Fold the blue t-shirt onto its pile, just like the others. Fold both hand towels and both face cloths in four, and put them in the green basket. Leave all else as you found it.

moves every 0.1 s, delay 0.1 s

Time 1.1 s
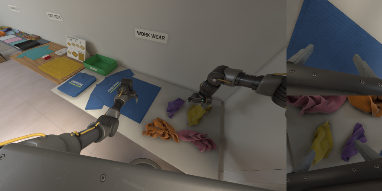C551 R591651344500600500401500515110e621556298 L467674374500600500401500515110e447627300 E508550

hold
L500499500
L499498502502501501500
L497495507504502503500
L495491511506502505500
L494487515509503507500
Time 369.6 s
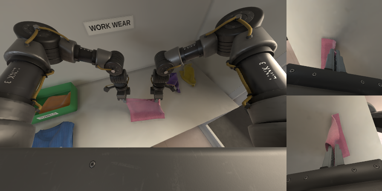C556 R518642333499600493501493400005e567536329 L465643333501600493500507600003e413543328 E500556

R502514515502500499500 L499514515
R502515515503500499500 L499514515502501500500
R502515515 L498514516502501500500
R501515515502500499500 L498514515503500500500
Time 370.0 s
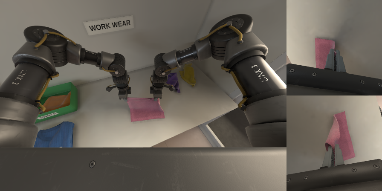C556 R518649339500600495500495400005e564541330 L465649339500600495500505600003e415547329 E500556

R502515516503500499500 L499515515
R502515515 L499515515502500500500
R502514515503500500500e498517500 L499514515502500501500
R502515515e501519501 L498514515503500501500
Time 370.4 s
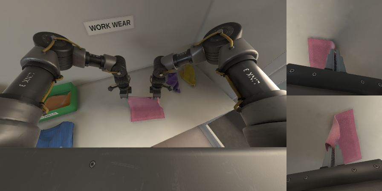C556 R518655345500600497500497400005e563547330 L465655345500600497500503600003e418552329 E500556

R502515515502500499500e497517501 L499514516
R502515515 L499515515502500500500e506510500
R502513516 L498513515
R501513516 L498513515
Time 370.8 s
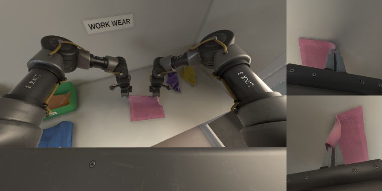C556 R518660351500600499500499400005e560552330 L465660351500600499500501600003e421555329 E500556

R502516514 L499516515
R502514516e496519498 L499514516
R502515516e497522497 L499514516
R502515515 L498514515
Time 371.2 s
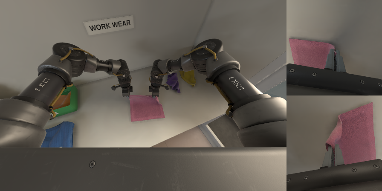C556 R518666357500600499500499400005e558560330 L465667357500600499500501600003e425561329 E500556

R502514515 L498513515
R501514515 L498514515
R501514516 L499514515
R502514516e488520494 L499514516
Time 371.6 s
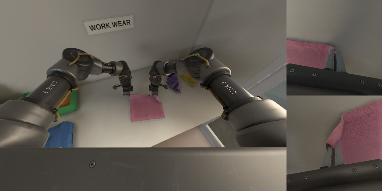C556 R517672363500600499500499400005e552566328 L465673363500600499500501600003e430566329 E500556

R503515515e487522493 L499514516
R503515515e484523491 L499514515e517519494
R502515515e478523490 L498514515e520522492
R502514514e475523488 L497514514e521522491
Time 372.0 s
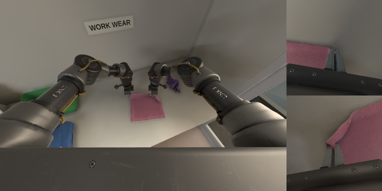C556 R518679369499600499500499400005e545576325 L465679369500600499500501600003e438575326 E500556

R502511512 L498511512e519518493
R501507509 L499507508e514513494
hold
hold
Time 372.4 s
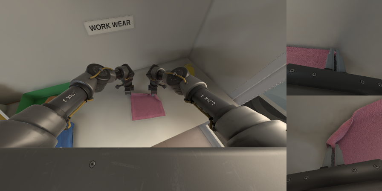C556 R518683373500600499500499400005e536583321 L465683372500600499500501600003e444580324 E500556

hold
R502500501501499500500
hold
hold
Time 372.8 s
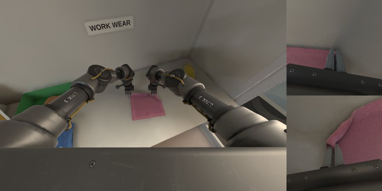C556 R518683373499600499500499400005e537582321 L465683373500600500500500600003e444580324 E500556

hold
R502500502501500499510
R502500502501500499509
hold
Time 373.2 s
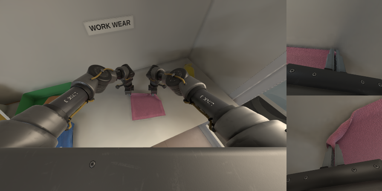C556 R518683373500600499500499400011e537582321 L465683373500600500500500600003e444580324 E500556

R501499501
R500499500500500500500
hold
hold
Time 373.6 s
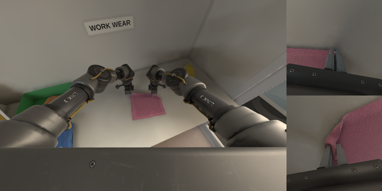C556 R518683373500600500500500400014e537582321 L465683373500600500500500600003e444580324 E500556

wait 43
R500500500500500500514
R500499500
R500498500500500500526
R501498500
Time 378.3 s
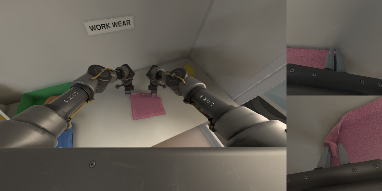C556 R518682373500600500500500400037e538582321 L465683373500600500500500600003e444580324 E500556

R501497500500500500507
R502495500
R505493501500500500504
R507491501
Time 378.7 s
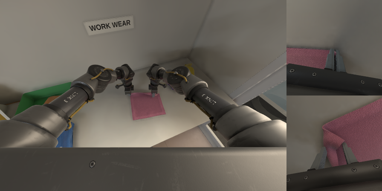C556 R519681373500600500500500400048e540580323 L465683373500600500500500600003e444580324 E500556

R508488501
R509486500502499500500
R509486500503498500500
R510484499504498500500
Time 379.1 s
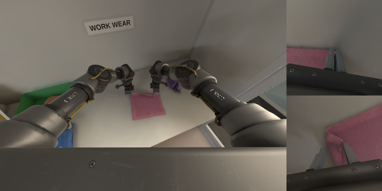C556 R523675374500600502502502400048e550573326 L465683373500600500500500600003e444580324 E500556

R510483498505497500503
R511480497505497500500
R513479496505497500500
R514477495505496500500
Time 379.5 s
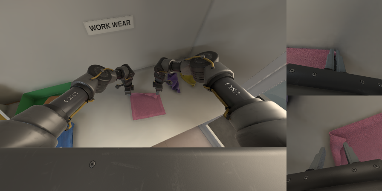C556 R527667373500600510506510401051e564565329 L465683373500600500500500600003e444580324 E500556

R512480495504497500500
R507488497
R502497499
hold
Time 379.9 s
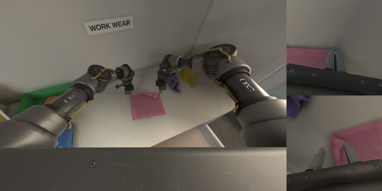C556 R531662372500599514508514401051e571560329 L465683373500600500500500600003e444580324 E500556

hold
hold
R500503497502499500500
R499506495503499500497
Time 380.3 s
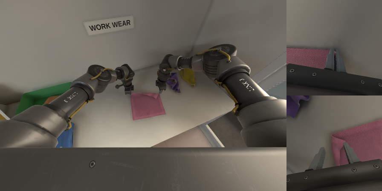C556 R530662371500599514509514401051e571561329 L465683373500600500500500600003e444580324 E500556

R498510492504499501500
R497513491505499501500
R498514490506499501500
R498514489506499501500
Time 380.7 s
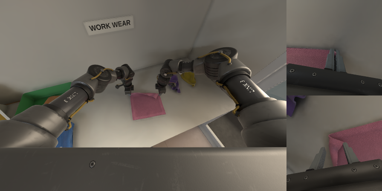C556 R530667368498598521510521403048e575564328 L465683373500600500500500600003e444580324 E500556

R498514489506499501500e505508498
R497514489506499501500
R498511492505499501497
R498508494504499501497
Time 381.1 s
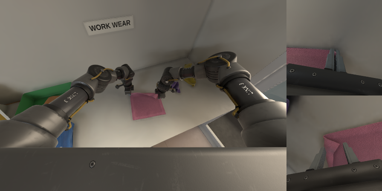C556 R529673363497596529511529405048e577568327 L465683373500600500500500600003e444580324 E500556

R499504497502499501497
hold
hold
hold
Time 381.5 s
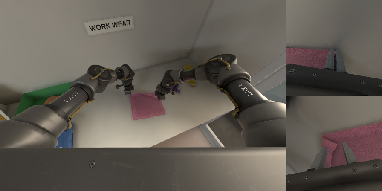C556 R528674363496595531512531406045e578569327 L465683373500600500500500600003e444580324 E500556

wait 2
R499503501497500499500
R498506502495499499500
R495510502491498498500
R495512503489497498497
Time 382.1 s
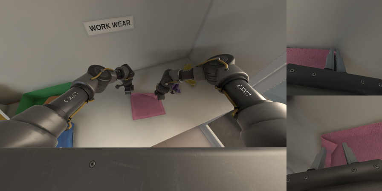C556 R528676363496597526513526404045e574570327 L465683373500600500500500600003e444580324 E500556

R495512503488497498500
R497511502488497498500
R498509501492499499500
R499508501496500500500
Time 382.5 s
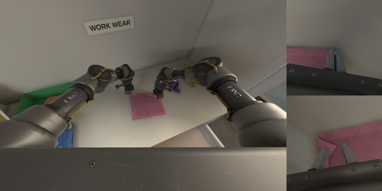C556 R526681364499600509517509402042e564574327 L465683373500600500500500600003e444580324 E500556

R500508500497500500500
R500507500497500499500
R500506501498500499500
R499506501498500499500
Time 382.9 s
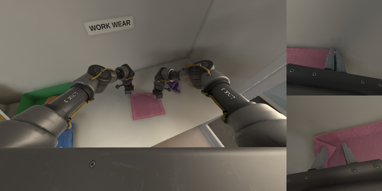C556 R526684365499600504517504402042e560577326 L465683373500600500500500600003e444580324 E500556

R499505500498500500500
R500503500498500500500
hold
hold
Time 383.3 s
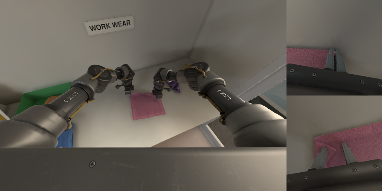C556 R526685365499600501517502402042e557578326 L465683373500600500500500600003e444580324 E500556

hold
R501501501500500500492
R500501503500500500490
R500501504500500500490 L500500501
R499501504500500500483
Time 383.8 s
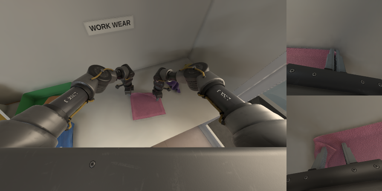C556 R526685366499600502517502402032e556578326 L465683373500600500500500600003e444580324 E500556

R499501504
R500501504500500499491
R500501505
R499501504500500500495
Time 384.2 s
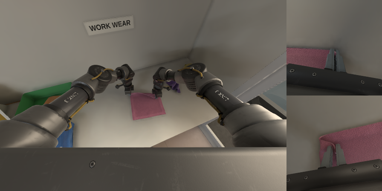C556 R525685368500600502517502402008e554579325 L465683373500600500500500600003e444580324 E500556

R499500504
hold
hold
hold
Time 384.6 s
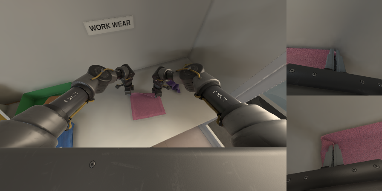C556 R525685369499600502517502402003e553579325 L465683373500600500500500600003e444580324 E500556

R500500501500500500490
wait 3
L500500500
hold
R501498500 L500498498
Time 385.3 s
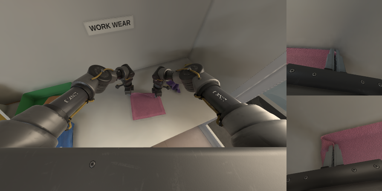C556 R525685369499600502517502402003e552579325 L465683373500600500500500600003e444580324 E500556

R503493501501499500500 L501495496501498500500
R504487501503497501500 L503490492503496500500
R505481501504496501500e527485505 L504485488504495500500
R505478501505496502500 L505481485505494500500
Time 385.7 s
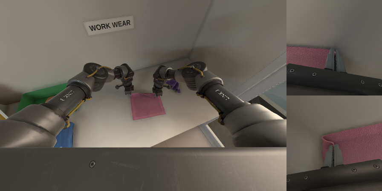C556 R526682369499600504520504402003e560575326 L466680370500600503496497600003e435576326 E500556

R504479501505496502500 L505482483504494500500
R504481500505495502500 L505483483504494500500
R503481499505495502500 L505484482504494500500
R503481497505495502500 L505483481506496499500
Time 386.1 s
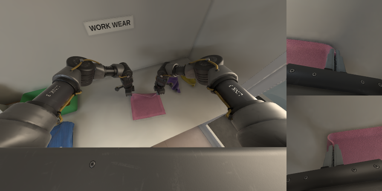C556 R528673370496599511526512404003e570568328 L468673364499600509487491599003e425570328 E500556

R504481493506494502500 L505482480507499500500
R505482488508493503500 L504481479508501500500
R507483483508493503500 L505482479508502500500
R508486481508494503500 L505486478508502500500
